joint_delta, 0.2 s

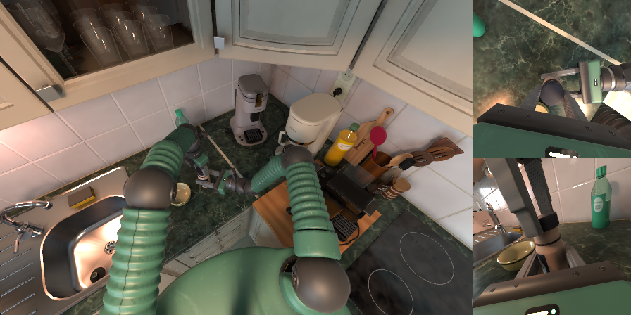R joints 25 86 23 93 108 58 -6, 602 -30 60, 63 76 -17, 77 -64 0, 52. L joints -27 59 -7 65 10 54 135, 592 -40 132, 4 -6 -100, -88 -47 -1, 50. Torso joints 791. Base. Camera 103 -27 878, 54 -20 -81, -35 -94 0

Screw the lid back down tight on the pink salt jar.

R499500500500501500495490 L490536488436489556520491 B500500500
